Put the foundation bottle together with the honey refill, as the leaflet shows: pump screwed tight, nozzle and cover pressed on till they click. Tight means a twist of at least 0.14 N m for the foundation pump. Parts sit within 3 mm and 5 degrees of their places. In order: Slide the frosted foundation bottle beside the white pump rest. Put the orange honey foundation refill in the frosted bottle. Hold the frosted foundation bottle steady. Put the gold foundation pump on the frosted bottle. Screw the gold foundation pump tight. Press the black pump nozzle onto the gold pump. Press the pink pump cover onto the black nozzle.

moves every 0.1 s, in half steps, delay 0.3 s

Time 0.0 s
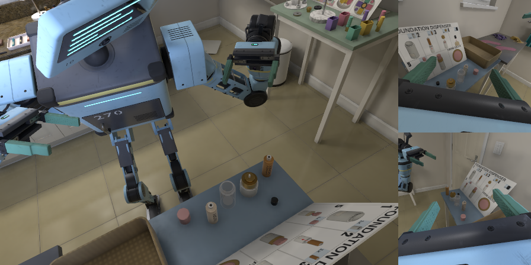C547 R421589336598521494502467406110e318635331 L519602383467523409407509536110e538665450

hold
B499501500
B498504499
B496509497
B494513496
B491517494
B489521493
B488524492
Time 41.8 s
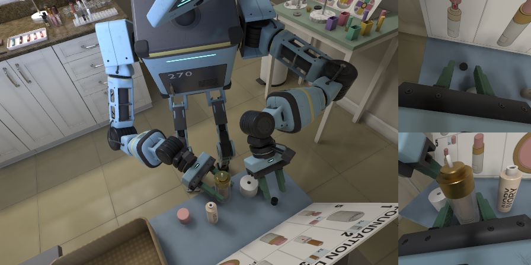C547 R504666341578528445442500418046e403679414 L537668336522584451409500457040e589623405

L501524499
L500512497
L499504499500500500460
L500500500
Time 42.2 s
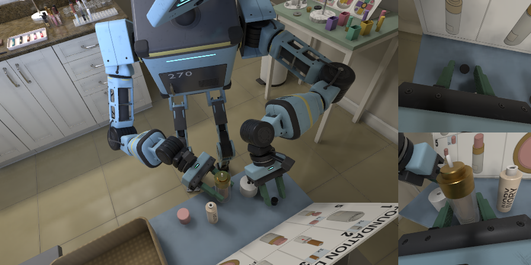C547 R504666341578528445442500418046e403679414 L538675335523585452410500457040e589626405

hold
hold
hold
hold
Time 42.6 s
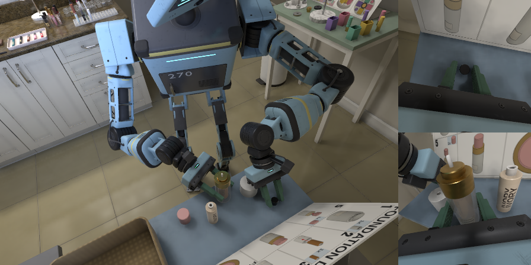C547 R504666341579528445442500418046e403679414 L538676335523585452410500457023e588626405

L500498500
L497488500500502500500
L493472501500508500500
L479450507500524500500
L460430514500538500500
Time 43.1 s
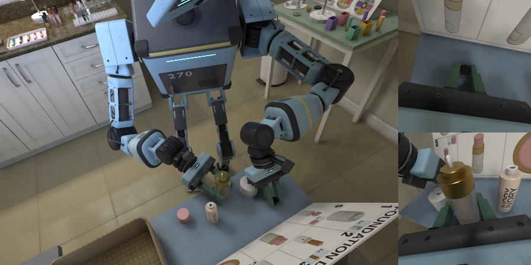C547 R504666341579528445442500418046e403679414 L538676335523585452410500457019e588626405

L442420521500550500500
L426418527500556500500
L418422533501558499500e494458491
L415426533501558499500e489458489
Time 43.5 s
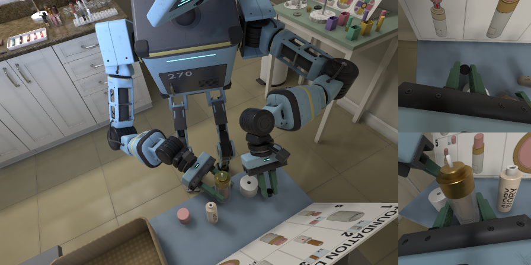C547 R504666341578528445442500418046e403679414 L531664337512585448403500477019e590622405

L418436533501552501500e485466487
L426450530501546501500
L445470523500534500500
L466486514500520500500
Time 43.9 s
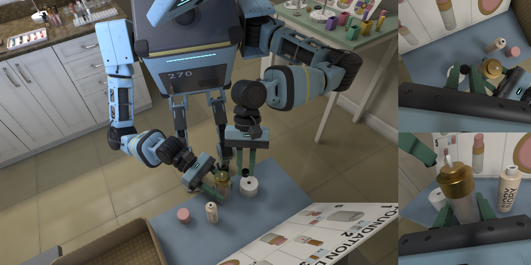C547 R504666341579528445442500418046e403679414 L514647344490585448402501520019e589613404

L483498505501510501500
hold
hold
hold
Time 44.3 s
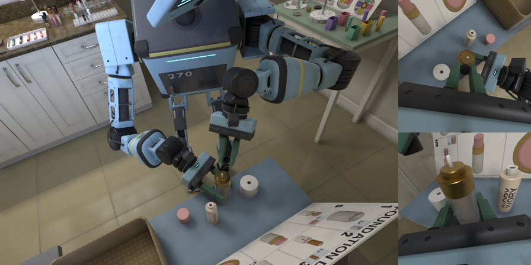C547 R504666341579528445442500418046e403679414 L503641348479585452409501541019e586610401

L496502490
L490504479497500500500
L485508470
L485512470
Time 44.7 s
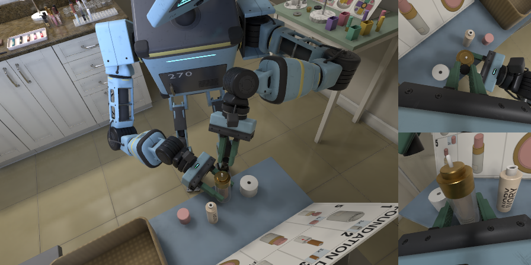C547 R504666341578528445442500418046e403679414 L503642348478585452409500541019e586610401

L490516479
L496516493
L500516500
L501518499
